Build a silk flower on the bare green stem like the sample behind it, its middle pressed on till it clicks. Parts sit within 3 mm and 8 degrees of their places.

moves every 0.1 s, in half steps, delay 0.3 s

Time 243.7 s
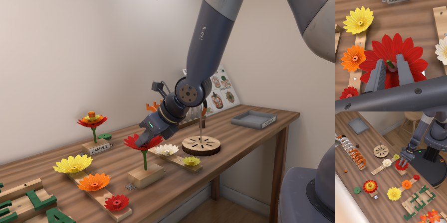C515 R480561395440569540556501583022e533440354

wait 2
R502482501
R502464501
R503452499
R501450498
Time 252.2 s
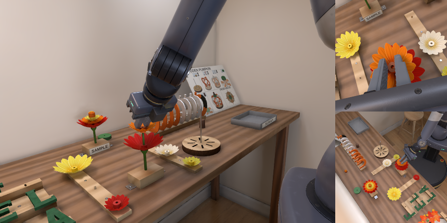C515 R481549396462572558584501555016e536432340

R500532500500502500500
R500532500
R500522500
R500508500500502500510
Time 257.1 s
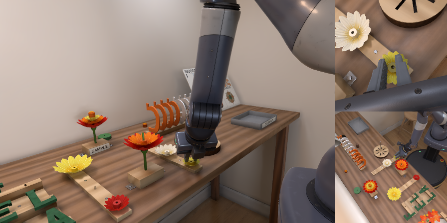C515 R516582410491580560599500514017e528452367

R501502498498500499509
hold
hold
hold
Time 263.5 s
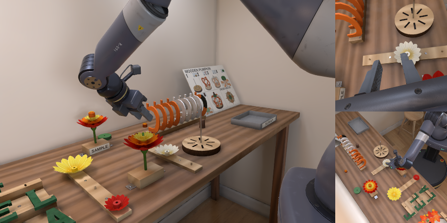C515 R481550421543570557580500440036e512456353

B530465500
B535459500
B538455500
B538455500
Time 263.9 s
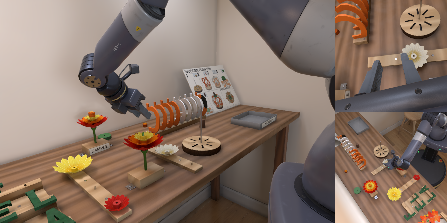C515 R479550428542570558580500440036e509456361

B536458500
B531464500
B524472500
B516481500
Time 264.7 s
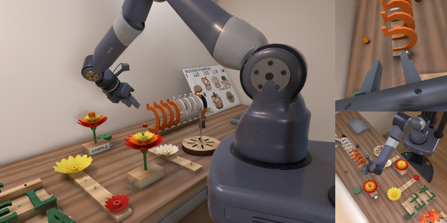C515 R465551469543570557580500440036e496455401

hold
hold
hold
R502488513
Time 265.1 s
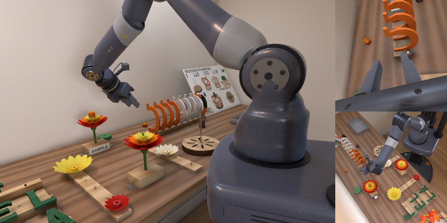C515 R465550469543570557580500440036e496455401

R499478532
R499482560
R499494583
R497512594
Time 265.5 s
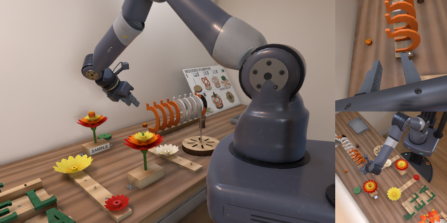C515 R465549471543570557580500440036e496456402

R496528596
R496550591
R497566578
R498580557
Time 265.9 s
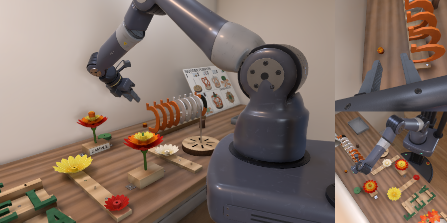C515 R464549490543570557580500440036e496462410

R500586539
R501576522
R500558507
R500530500
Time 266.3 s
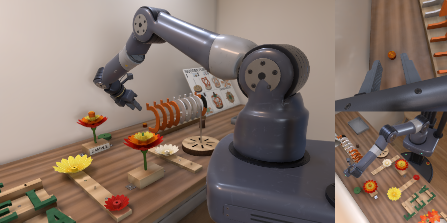C515 R463565505543570557580500440036e493481421

hold
hold
hold
hold
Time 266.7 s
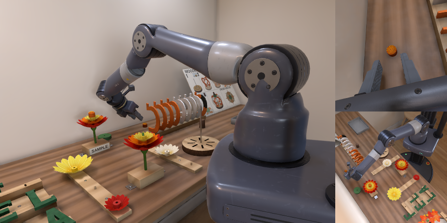C515 R463575507543570557580500440036e491491424

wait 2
R501496498
hold
R501498498
hold
R503500502
R512506512
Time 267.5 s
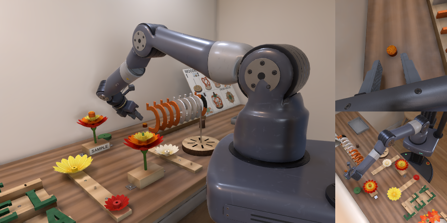C515 R463575507542570558580500440036e491491424

R521514524
R529520534
R531526537
R525528532
R520530521
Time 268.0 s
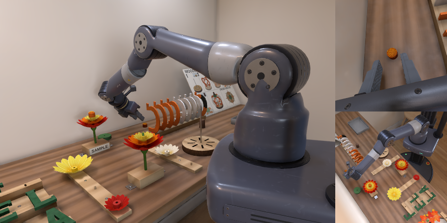C515 R465577510543570557580500440036e492493426

R510524511
R503516502
R503506499
hold
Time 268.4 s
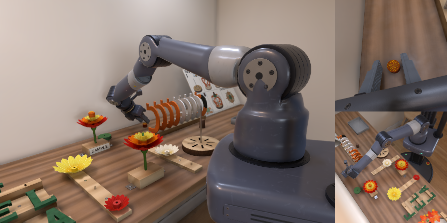C515 R470583517543570557580500440036e495499430

R501498498
R501498498500500500464
hold
hold
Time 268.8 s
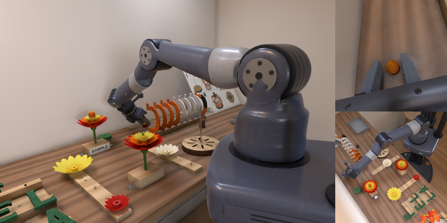C515 R470586518542570558580500440036e495501431

hold
hold
hold
R499480497
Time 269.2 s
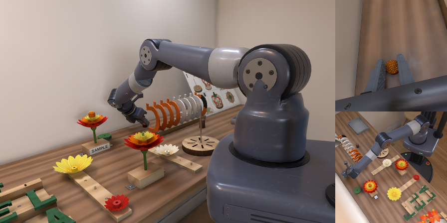C515 R470586518543570557580500440023e495501431

R494460494500498500500
R477444484500494500500
R457438471500492500500
R442436456500488500500
R440438445500486500500
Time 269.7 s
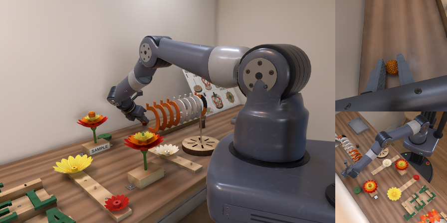C515 R470582517542570558581500441023e495498430

R443440433500484500500
R452446424500482500500
R462446419500482500500
R474446412499480502500
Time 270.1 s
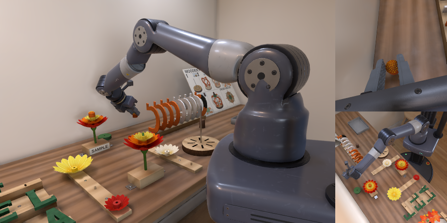C515 R458568508537570561586500448023e492486423

R489450409499480502500
R502452408500480500500
R514458408498478499500
R521460407498478499500
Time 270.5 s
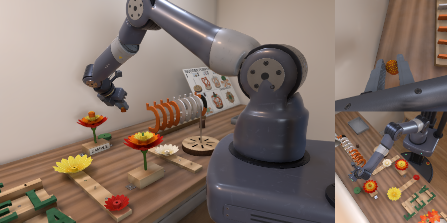C515 R450558493529570566591500459023e491469411

R530464408500478500500
R536466410500478500500
R541468408498476499500
R545472410498478499500
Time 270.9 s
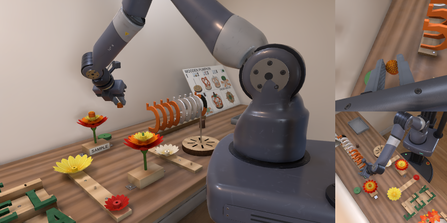C515 R452547470516570570597501477023e498451398

R545476413500478500500
R547478411500478500500
R548478410498478499500
R546482409498478499500
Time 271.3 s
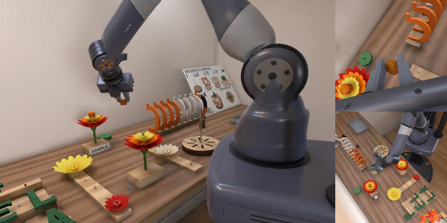C515 R460540450503570572600501495023e510437385

R546486409500478500500
R544488407500480500500
R541494405498482499500
R538500406498482499500
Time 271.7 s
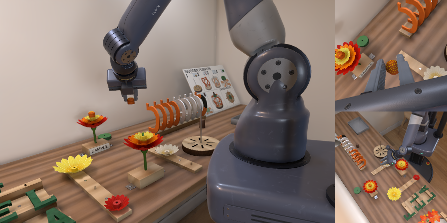C515 R469536433493570571600501510023e524428373

R535508404500482500500
R529518405500484500500
R519534414498486499500
R513548428498488499500
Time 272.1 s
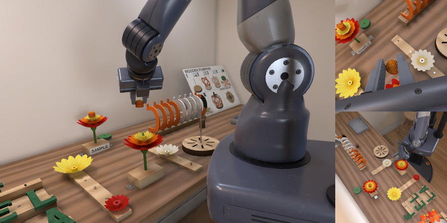C515 R480534409480570569596501527023e537423365

R506550455498492499500
R501542479498496499500
R500526496
hold
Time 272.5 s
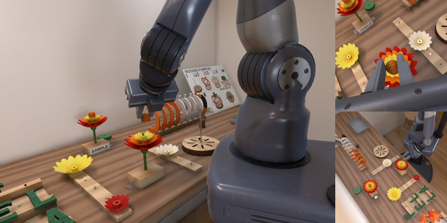C515 R485540392473570567593501536023e535424359

hold
R500500500
R499500502
R493498515
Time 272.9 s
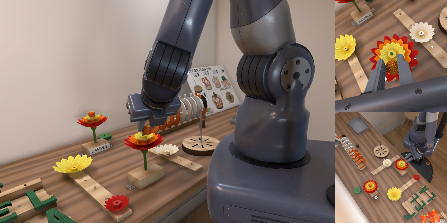C515 R485547388472570566592500539023e527426356

R490498529
R489500533
R489502531
R490504524
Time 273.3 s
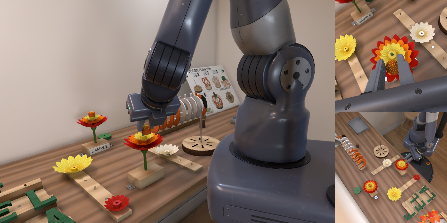C515 R485547389472570566592500539023e527426357

R495508516
R499512506
R499512502
R500514500
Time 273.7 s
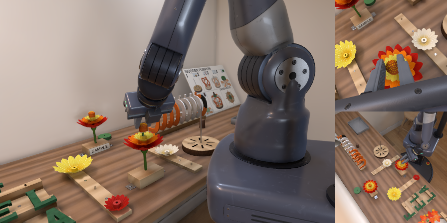C515 R482548395472570566592500539023e525427360

R502514501
R502516501
R502516501
R502522501
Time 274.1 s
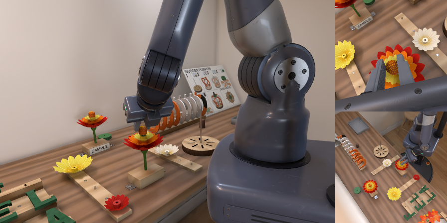C515 R481550396472570566592500539023e521428360

R500528500
R500528500497500498500
hold
hold
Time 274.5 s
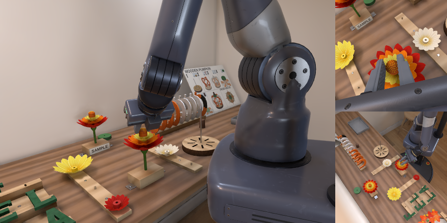C515 R482552396471569567592501539023e517430359

hold
R500510500
R500506500
R500500500
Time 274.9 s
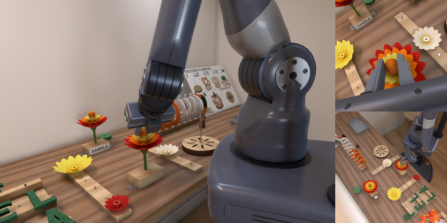C515 R482553396471568567592501539023e515431359

R500496500
R500494500
hold
hold
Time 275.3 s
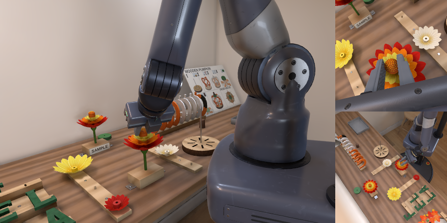C515 R482553396471569566592501539023e516430359

R500496500
R500498500500500500510
hold
hold
hold
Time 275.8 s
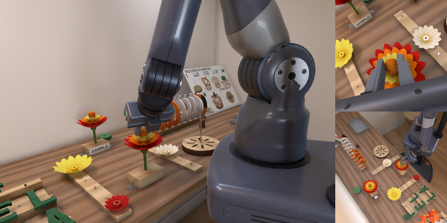C515 R482553396472570566592501539023e517430360

R503498499500500500527
R505480491
R509460482
R516448470
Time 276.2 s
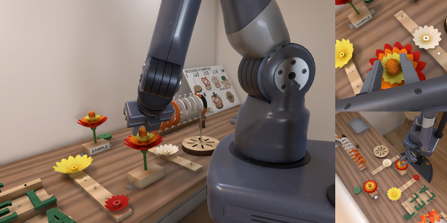C515 R481553396472570566592501539037e517430360

R521442457
R524440449
R524444449
R520454456
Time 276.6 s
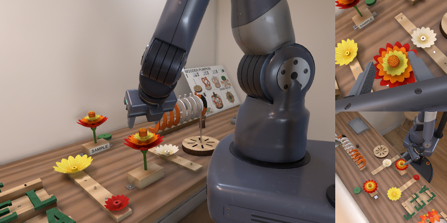C515 R483546392472570566592501539060e529426359

R515466467
R507482485
R502494497
hold
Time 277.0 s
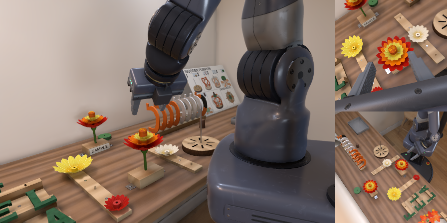C515 R489533380471570565592501539060e547422360

hold
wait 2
R498502503
hold
hold
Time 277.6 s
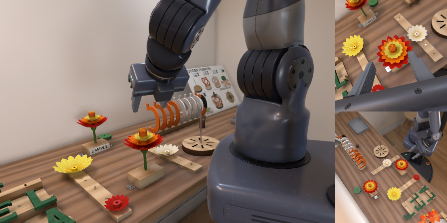C515 R489531378472570565592501539060e550422361

R501500503
hold
hold
hold
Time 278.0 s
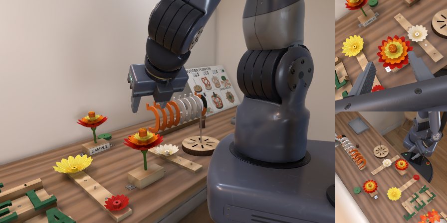C515 R489532379472570566592500539060e550422360

hold
hold
hold
hold
